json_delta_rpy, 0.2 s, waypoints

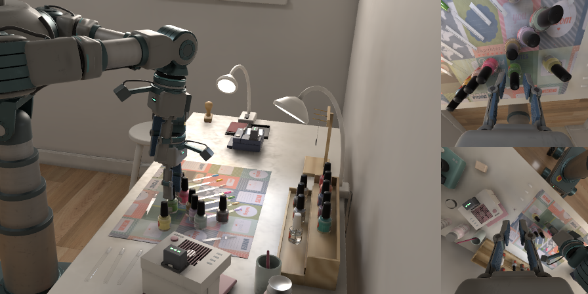R 452 -308 263, -14 -9 -99, -52 86 0, 18. L 454 -105 65, -1 0 -100, -32 -95 0, 34. Base. Camera 601 -1226 684, -2 92 -40, 100 4 4

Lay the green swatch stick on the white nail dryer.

{"right": {"position": {"x": 1.6, "y": 3.9, "z": -2.8}}, "left": {"position": {"x": 0.0, "y": 2.4, "z": 27.4}}, "base": {"forward": 0.1, "left": -0.1, "turn_left": 0.0}}
